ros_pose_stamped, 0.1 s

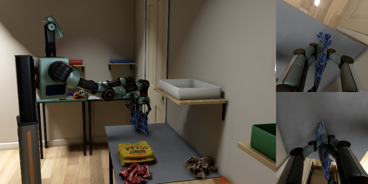R 684 -106 917, 9 3 -100, -99 14 -9, 0, tips 0 -9 145, 12 4 147, -12 2 147. L 683 113 916, 9 -4 -100, 99 14 9, 0, tips 0 9 146, 12 -2 145, -12 -2 147. Base. Camera -197 -1638 1413, 47 87 -18, 88 -47 1
right_pose: {position: {x: 0.6845, y: -0.1056, z: 0.9169}, orientation: {x: -0.656, y: 0.753, z: -0.018, w: 0.045}}
right_gripper: {position: 0.0000}
right_thumb: {thumb_x: 0.0000, thumb_y: -0.0092, thumb_z: 0.1453}
right_index: {index_x: 0.0115, index_y: 0.0037, index_z: 0.1466}
right_middle: {middle_x: -0.0115, middle_y: 0.0020, middle_z: 0.1471}
left_pose: {position: {x: 0.6832, y: 0.1130, z: 0.9163}, orientation: {x: 0.657, y: 0.752, z: 0.017, w: 0.046}}
left_gripper: {position: 0.0000}
left_thumb: {thumb_x: 0.0000, thumb_y: 0.0091, thumb_z: 0.1456}
left_index: {index_x: 0.0115, index_y: -0.0023, index_z: 0.1453}
left_middle: {middle_x: -0.0115, middle_y: -0.0024, middle_z: 0.1473}
base: {forward: 0.0000, left: 0.0000, turn_left: 0.000}

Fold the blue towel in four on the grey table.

right_pose: {position: {x: 0.7005, y: -0.1052, z: 0.9366}, orientation: {x: -0.656, y: 0.752, z: -0.028, w: 0.061}}
right_thumb: {thumb_x: 0.0000, thumb_y: 0.0158, thumb_z: 0.1307}
right_index: {index_x: 0.0115, index_y: -0.0151, index_z: 0.1359}
right_middle: {middle_x: -0.0115, middle_y: -0.0191, middle_z: 0.1346}
left_pose: {position: {x: 0.6992, y: 0.1130, z: 0.9360}, orientation: {x: 0.657, y: 0.751, z: 0.031, w: 0.062}}
left_thumb: {thumb_x: 0.0000, thumb_y: -0.0166, thumb_z: 0.1303}
left_index: {index_x: 0.0115, index_y: 0.0147, index_z: 0.1356}
left_middle: {middle_x: -0.0115, middle_y: 0.0191, middle_z: 0.1349}
